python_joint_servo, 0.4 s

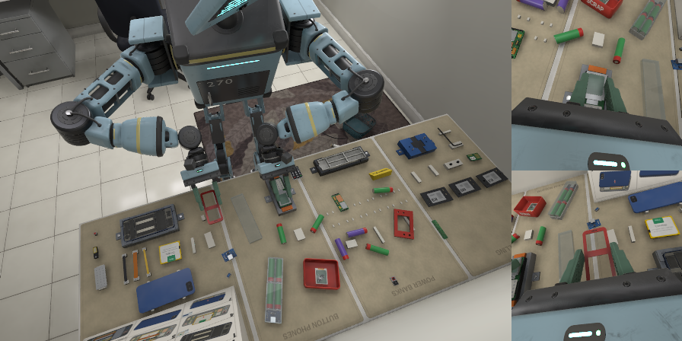R joints 119 45 -109 129 -157 72 94, 540 -152 91, 81 11 -58, 14 -99 1, 46. L joints 118 23 -109 116 -144 86 110, 543 81 50, 73 9 -67, 12 -99 0, 29. Torso joints 408. Camera 926 -66 869, -52 8 -85, 20 98 -3
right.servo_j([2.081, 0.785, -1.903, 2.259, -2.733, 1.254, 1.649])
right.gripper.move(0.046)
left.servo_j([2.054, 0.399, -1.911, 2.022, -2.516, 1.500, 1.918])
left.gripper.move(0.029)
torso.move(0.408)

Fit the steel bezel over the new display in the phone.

right.servo_j([2.080, 0.783, -1.903, 2.255, -2.732, 1.252, 1.647])
right.gripper.move(0.037)
left.servo_j([2.036, 0.398, -1.921, 2.006, -2.535, 1.487, 1.920])
